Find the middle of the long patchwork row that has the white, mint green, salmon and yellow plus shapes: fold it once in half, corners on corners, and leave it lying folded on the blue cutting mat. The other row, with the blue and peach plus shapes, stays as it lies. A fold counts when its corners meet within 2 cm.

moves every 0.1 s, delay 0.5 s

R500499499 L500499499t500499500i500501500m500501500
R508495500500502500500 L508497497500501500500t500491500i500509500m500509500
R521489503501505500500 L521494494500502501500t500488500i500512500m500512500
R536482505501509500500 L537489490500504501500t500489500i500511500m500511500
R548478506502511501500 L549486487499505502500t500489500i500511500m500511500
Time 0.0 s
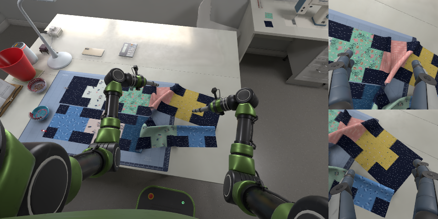C561 R560695364478584550591498542126t500425646i512574647m488574647e567653259 L474695396515588545599483500126t500575645i512426647m488426647e451652284

R554475505502513501500 L557484485499506502500t500489500i500511500m500511500
R556474502502513500500 L560483484499507502500t500489500i500511500m500511500
R556473500501514500500 L560482484499507502500t500489500i500511500m500511500
R556473498501514500500 L560482484499507502500t500489500i500511500m500511500
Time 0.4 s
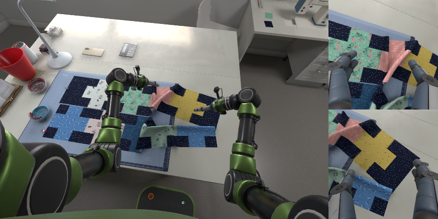C561 R566692365481584551593498538126t500425646i512574647m488574647e569653260 L480693394515588544599484498109t500564646i512438647m488438647e453652283

R556473495501514500500 L560483485499507502500t500489500i500511500m500511500
R555474492502513500500 L560483485499507502500t500496500i500503500m500503500
R555473490502513499500 L560483485499507502500t500484498i500512499m500512499
R555473488502513499500 L560483484499507502500t500496499i500503499m500503499
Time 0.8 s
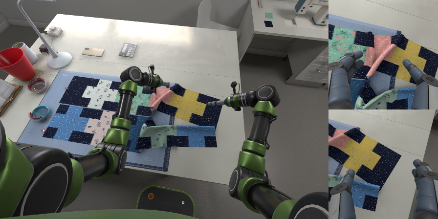C561 R584683367488583555597498523126t500425646i512574647m488574647e573652262 L499688390516589542599486490083t500551646i512451647m488451647e457652283

R554473486502513499500 L560483484499507501500t500484497i500513498m500513498
R553473483502513500500 L559483484499507501500t500505500i500498500m500498500
R552474481501513500500 L559483484499507502500t500506501
R551474479501513500500 L559483484499507502500i500494501m500494501
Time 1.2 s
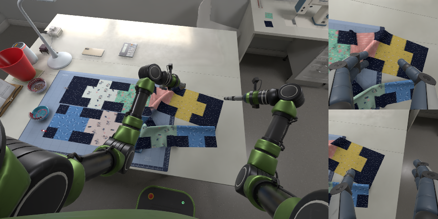C561 R603674365497582558600499507126t500425646i512574647m488574647e579651263 L520682385517590540598489483062t500539646i512460647m488460647e464650286

R547475478501512499500 L559482484499506502500
R543477478501511499500 L558482485499506501500
R536480479501510499500 L555483486499506501500
R529483482501508499500 L550485487499506501500
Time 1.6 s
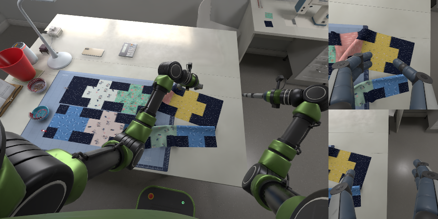C561 R622665360506580559600499492126t500425646i512574647m488574647e585649263 L541677380518591537596491475054t500535645i512465646m488465646e472647290

R519487487501506499500 L543487488499505501500
R510492492 L537488489500505501500
L526491492
L514495495500502500500
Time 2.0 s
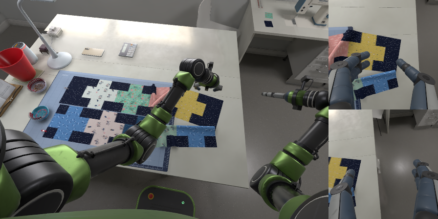C561 R638658353514580559598498479126t500425646i512574647m488574647e590648262 L561671375518592535595493468059t500539646i512462647m488462647e483641294

hold
hold
hold
hold
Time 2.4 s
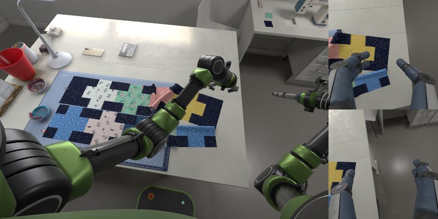C561 R643655350518579558596498474126t500425646i512574647m488574647e592647261 L575668372518593533593495463059t500539646i512462647m488462647e491635297

hold
R498498499 L498498499
R497498498 L497498498
hold
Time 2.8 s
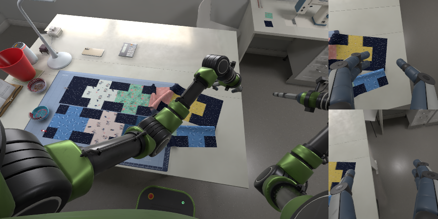C561 R643655350518579558596498474126t500425646i512574647m488574647e592647261 L576667372519593533592495462060t500539646i512462647m488462647e492635297

hold
L498499499
hold
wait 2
R499502499e502502502 L499502499e501501502
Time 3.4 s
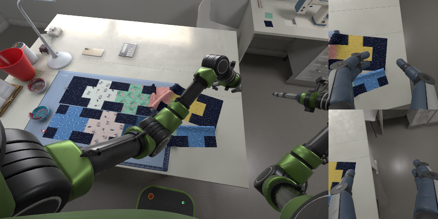C561 R643655350518579558596498474126t500425646i512574647m488574647e591648261 L576667371519593533592495462060t500539646i512462647m488462647e492635297

R499507499e502508502 L498508499e501507502
R499515499e502515502 L498515499e501514502
R499521499e501521501 L498521499e501520501
R499527499e500524500 L499527499e501523501
R498530499e499526500 L499530499e501525501
R498528499e500526500 L499529499e501525501
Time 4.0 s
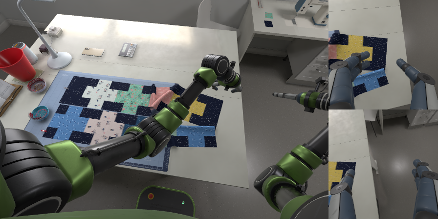C561 R643655350518579558596498474126t500425646i512574647m488574647e591648261 L576667372519593533592495462060t500539646i512462647m488462647e492635297

R498526499e501526501 L498526499e501525501
R499524499e501525502 L498525499e501525501
R499525499e501525501 L498525499e501525501
R499524499e502525502 L499524499e501524502
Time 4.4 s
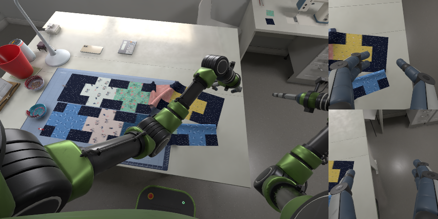C561 R643656350518579558596498474126t500425646i512574647m488574647e591647261 L576668372519593533592495462060t500539646i512462647m488462647e492634297

R499525499e501525501 L499525499e502524502
R498525499e501525501 L499525499e501524501
R498524499e501525501 L499525498e501524501
R498524499e501525501 L498524498e501524501
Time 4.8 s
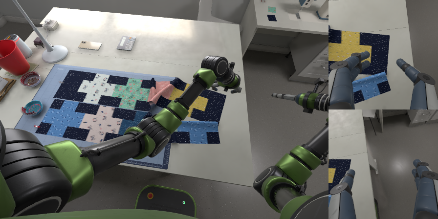C561 R643656350518579558596498474126t500425646i512574647m488574647e591648260 L576669372519593533592495462060t500539646i512462647m488462647e492635297

R499523499e502525502 L498524499e501524501
R499523499e502525502 L498524499e501524502
R499524499e502525502 L499524499e502524502
R499525499e501525501 L499525499e502524502
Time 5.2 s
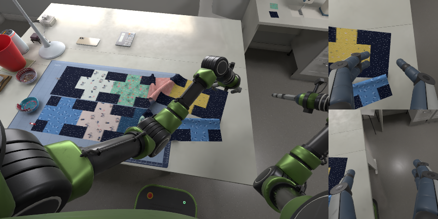C561 R643657350518579558596498474126t500425646i512574647m488574647e591648260 L576669372519593533592495462060t500539646i512462647m488462647e492635297

R499524499e501525501 L499524499e502524502
R499523499e501525502 L499523499e501524502
R498520499e502524502 L499520499e502524502
R498515499e503520503 L499515499e502520502
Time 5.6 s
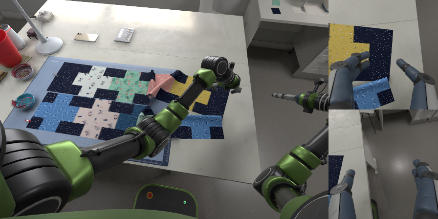C561 R643656350518579558596498474126t500425646i512574647m488574647e591648261 L576669372519593533592495462060t500539646i512462647m488462647e492635297

Re503512503
hold
hold
L498500499
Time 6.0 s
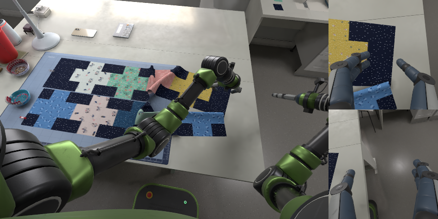C561 R643656350518579558596498474126t500425646i512574647m488574647e591648261 L576668372519593533592495462060t500539646i512462647m488462647e492635297

hold
hold
hold
L499504500496500502500
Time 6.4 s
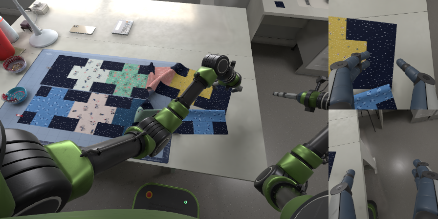C561 R643654350518579558596498474126t500425646i512574647m488574647e592647261 L576667371519593533592495462060t500539646i512462647m488462647e492635297

L499509502492500505500
L500514504488500507500
L500517504486500508500
L499517504485500508500
L499516504486499508500
R499499499 L499513503488499507500
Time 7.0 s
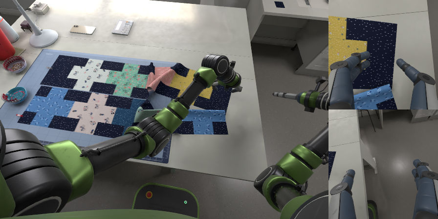C561 R643654350518579558596498474126t500425646i512574647m488574647e592647261 L576668372518594531592495462060t500539646i512462647m488462647e493633299

L498511502489500506500
L498509502491500505500
L498507501493500504500
hold
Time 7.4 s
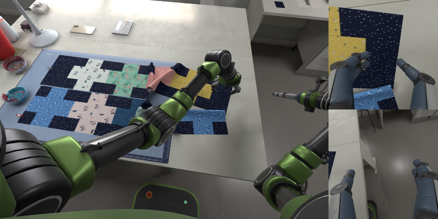C561 R643655350518579558596498474126t500425646i512574647m488574647e592647261 L576674373509599515593497463060t500539646i512462647m488462647e498623307

hold
hold
hold
hold
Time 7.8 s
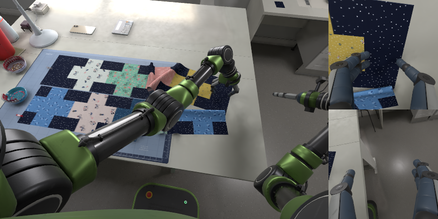C561 R643655350518579558596498474126t500425646i512574647m488574647e592647261 L576678374501600502593499464060t500539646i512462647m488462647e503611314

hold
L498500499
L498501498
L498501498
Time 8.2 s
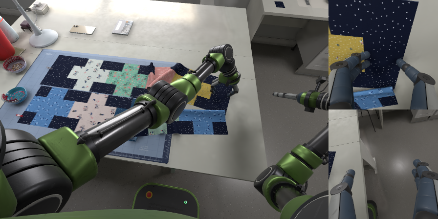C561 R643655350518579558596498474126t500425646i512574647m488574647e592647261 L576679374500600500593500464060t500539646i512462647m488462647e504609315

L498501498
L499501498
L499502499
hold
L498502498
hold
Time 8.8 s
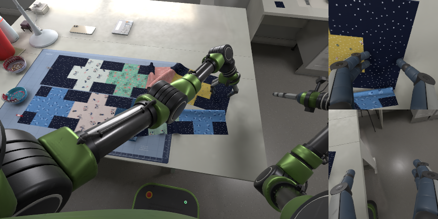C561 R643655350518579558596498474126t500425646i512574647m488574647e592647261 L576680374500600500593500464060t500539646i512462647m488462647e504609315

hold
hold
Lt500495500i500505500m500505500
L497503498
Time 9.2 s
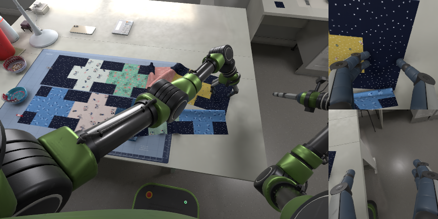C561 R643655350518579558596498474126t500425646i512574647m488574647e592648261 L576680374500600500593500464060t500539646i512462647m488462647e505608315

Lt500495500i500505500m500505500
Lt500495500i500505500m500505500
Lt500495500i500505500m500505500
Lt500495500i500505500m500505500
Lt500495500i500505500m500505500
Lt500495500i500505500m500504500
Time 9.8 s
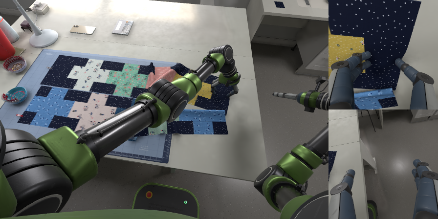C561 R643655350518579558596498474126t500425646i512574647m488574647e592647261 L576680374500600500593500464052t500535645i512466646m488466646e505608316

Lt500495500i500504500m500504500
Lt500495500i500504500m500504500
Lt500495500i500504500m500504500
Lt500496500i500504500m500504500
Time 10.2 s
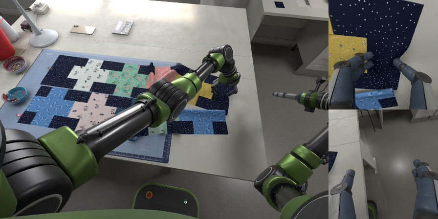C561 R643655350518579558596498474126t500425646i512574647m488574647e592647261 L576680375500600500593500464042t500530645i512471646m488471646e505608316

Lt500496500i500504500m500504500
L497504497t500496500i500504500m500504500
Lt500496501i500504501m500504501
L497503497t500496501i500504501m500503501
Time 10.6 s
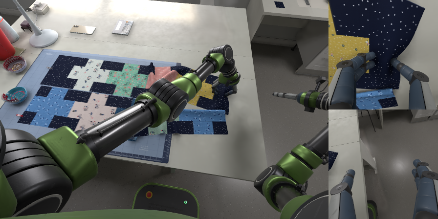C561 R643655350518579558596498474126t500425646i512574647m488574647e592647261 L576680375500600500593500464033t500525645i512475646m488474646e505608316

Lt500496501i500504501m500504501
Lt500495500i500505500m500505500
Lt500495500i500505500m500505500
Lt500495500i500505500m500505500
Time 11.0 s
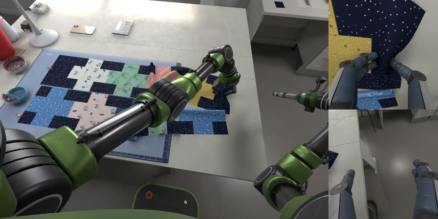C561 R643655350518579558596498474126t500425646i512574647m488574647e592647261 L576680375500600500593500464023t500520645i512479646m488479646e505608316

Lt500496500i500505500m500504500
Lt500496500i500505500m500504500
Lt500496500i500504500m500504500
Lt500497501i500504501m500504501
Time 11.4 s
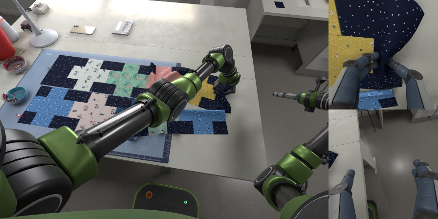C561 R643655350518579558596498474126t500425646i512574647m488574647e592647261 L576680375500600500593500464012t500514645i512485647m488484646e505608316

Lt500497501i500504501m500504501
Lt500496500i500504500m500504500
Lt500495500i500506500m500506500
Lt500499499i500507499
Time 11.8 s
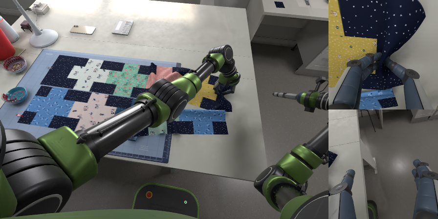C561 R643655350518579558596498474126t500425646i512574647m488574647e592647261 L576680375500600500593500464000t500508645i512491646m488490646e505608316

Li500502499m500504499
Lt500485492i500512494m500511494
L497504497t500473485i500520489m500519489
L497503497t500465477i500527484m500526484
hold
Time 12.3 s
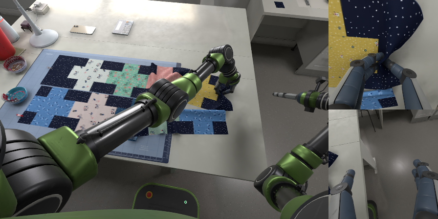C561 R643655350518579558596498474126t500425646i512574647m488574647e592647261 L576680375500600500593500464000t500506647i512494648m488494648e505608316

hold
L498492498501498498500t500468478
L497483498503496495500
L496468499506493491500
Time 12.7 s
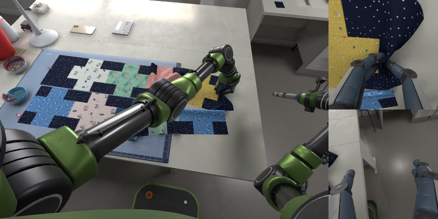C561 R643655350518579558596498474126t500425646i512574647m488574647e592647261 L576680375500600500593500464000t500505645i512495647m488495647e505608316

L493456499508491488500
L487446501510488486500
L479442502510487487500
L469443505510488489500
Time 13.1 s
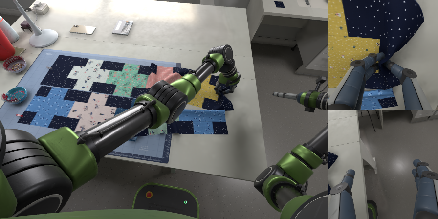C561 R643655350518579558596498474126t500425646i512574647m488574647e591647261 L576678374502600501594498466000t500505645i512495647m488495647e503612313

L461446507510490491500
L453452509510494494500
L447459511510496497500
L443465512509498499500
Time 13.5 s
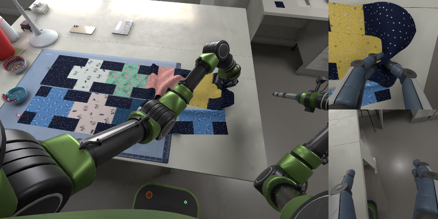C561 R643654350518579558596498474126t500425646i512574647m488574647e592647261 L573662375516598513596488477000t500504645i512495647m488495647e494627306

L440471512508498501500
L438475512507499502500
L437479512507499502500
L436483512507499503500
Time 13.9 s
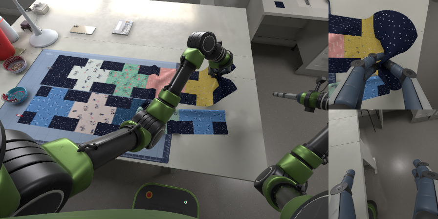C561 R643655350518579558596498474126t500425646i512574647m488574647e592647261 L559645378522594526597482483000t500504645i512495647m488495647e486635303

L435487512506499504500
L435492512506499505500
L434496511506498506500
L434499510506498507500
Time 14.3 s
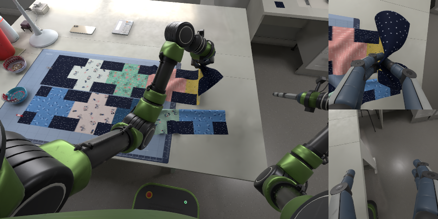C561 R643655350518579558596498474126t500425646i512574647m488574647e592647261 L539636383521591535597484483000t500504645i512495647m488495647e478638303

L433499510506498508500
L434500510506498509500
L434500510505498509500
L434500510505498510500
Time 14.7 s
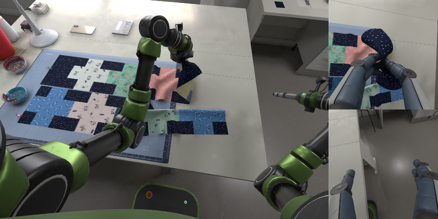C561 R643655350518579558596498474126t500425646i512574647m488574647e592647261 L520632387517589542598489484000t500504645i512495647m488495647e471639304

L434499510505498510500
L434500510505498510500
L434501510504497509500
L434503509504497508500
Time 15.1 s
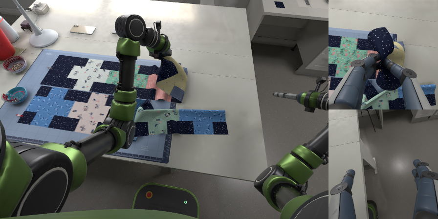C561 R644655350518579558596498474126t500425646i512574647m488574647e592647261 L494632391507587549599501486000t500504645i512495647m488495647e461642303

L434505509503497508500
L434508509502497508500
L435512510501496509500
L437518510500496509500
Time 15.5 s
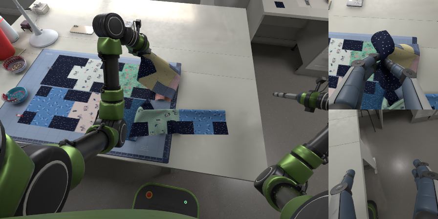C561 R644655350518579558596498474126t500425646i512574647m488574647e592647261 L472632395496584554599512488000t500504645i512495647m488495647e454642304

L439522509499496510500
L440525509497497510500
L440526509495498510500
L441527509493498509500
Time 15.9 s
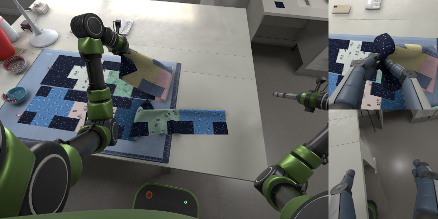C561 R644655350518579558596498474126t500425646i512574647m488574647e592647261 L449635398486582556597522492000t500504645i512495647m488495647e446642304

L441528509492499509500
L441529509490500508500
L441528509489501507500
L441528509489501505500
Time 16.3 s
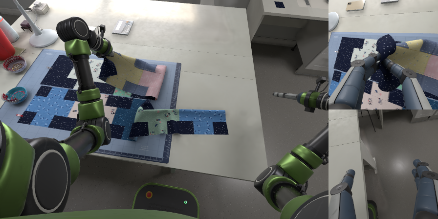C561 R644655350518579558596498474126t500425646i512574647m488574647e592647261 L428643402475581552594532495000t500504645i512495647m488495647e440641304

L441528509490501504500
L441528509492500504500
L442528509494500504500
L445526508496499503500
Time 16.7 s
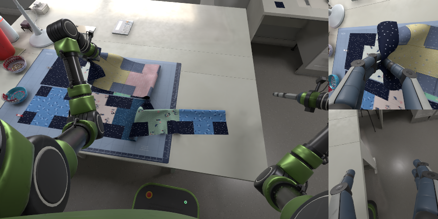C561 R644655350518579558596498474126t500425646i512574647m488574647e592647261 L410652405468584544591540492000t500504645i512495647m488495647e435638307

L450524507498499503500
L456521506498499502500
L463519505
L471515504499499501500
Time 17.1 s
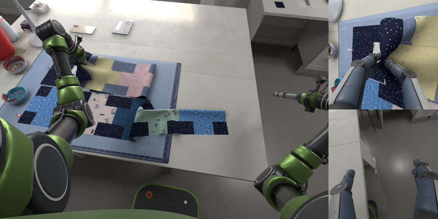C561 R644654350518579558596498474126t500425646i512574647m488574647e592647261 L390662408464587535589543486000t500504645i512495647m488495647e427631313

L478511503
L487506501
L494502500500500501500
hold
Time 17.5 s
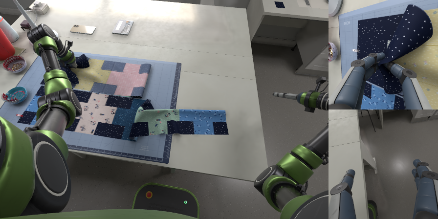C561 R644654350518579558596498474126t500425646i512574647m488574647e593647261 L371672411461587531588545485000t500504645i512496647m488495647e417619319

hold
hold
hold
hold
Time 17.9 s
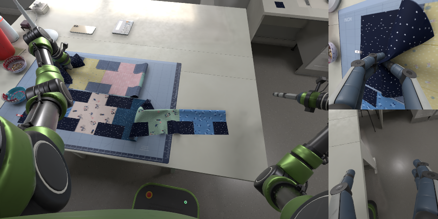C561 R644654350518579558596498474126t500425646i512574647m488574647e593647261 L366675412461587530588545486000t500504645i512495647m488495647e414614321

L502499498
hold
hold
L501498499
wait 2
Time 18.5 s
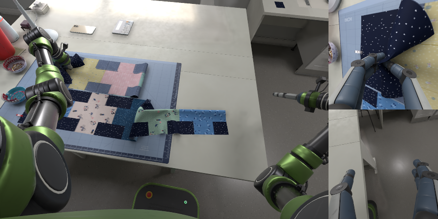C561 R644654350518579558596498474126t500425646i512574647m488574647e593647261 L365675412460587530588546485000t500504645i512495647m488495647e414614321

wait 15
L500498499
L500497499t500477484i500519489m500518489
L499496499t500502497i500495498m500495498
L499496499t500525501i500475500m500474500
L499495499t500532501i500468500m500474501
L499496498t500532502i500471501m500472501
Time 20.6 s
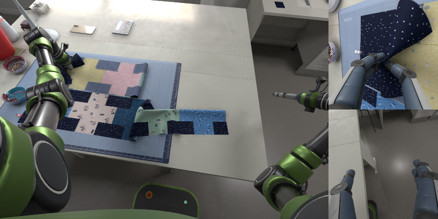C561 R644654350518579558596498474126t500425646i512574647m488574647e593647261 L366675412460587530588546485000t500504645i512495647m488495647e414614321

L499496498t500517500i500485500m500484500
L499496498t500507500m500492500
L499496499t500501500
L499494499
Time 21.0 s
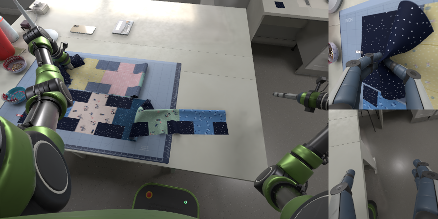C561 R644654350518579558596498474126t500425646i512574647m488574647e593647261 L365674412460587530588546485029t500523646i512477647m488477647e414614322

L499489499
L500481498
L501468498
L502458498
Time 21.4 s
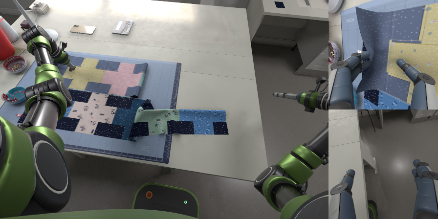C561 R644654350518579558596498474126t500425646i512574647m488574647e593647261 L365673412460587530588546485060t500539646i512462647m488462647e413613322

L508450497501500499500
L517448495503500499500
L532455492506500498500
L544465489509501497500
